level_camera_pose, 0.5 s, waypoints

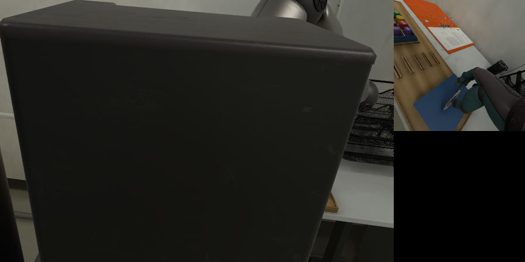R 323 429 796, -10 99 -6, -36 2 93, 29, tips 15 25 124, 24 69 126, 6 69 126, -10 40 66, -22 39 60. Base. Camera 538, 4 44 90, 100 -8 0
R581607449490599494464502593029t500500500i500500500m500500500r500500500l500500500 B500500500

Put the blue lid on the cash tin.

R583607448495599489417502555029m500501500r500500499
